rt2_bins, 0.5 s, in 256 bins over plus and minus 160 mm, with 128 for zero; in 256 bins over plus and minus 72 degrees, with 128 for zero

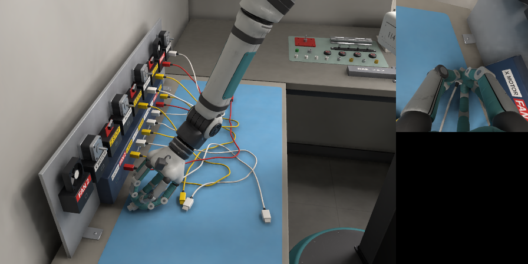R 788 58 23, 70 33 -63, 23 -94 -24, 7, tips 0 -9 143, 7 -2 142, 5 9 143, -4 15 144, -12 -12 144. Camera 723 708 688, -10 -80 -59, -99 14 -1

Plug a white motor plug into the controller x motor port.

0 128 128 147 128 128 128 249 128 128 128 128 128 128 128 128 128 128 128 128 128 128 128
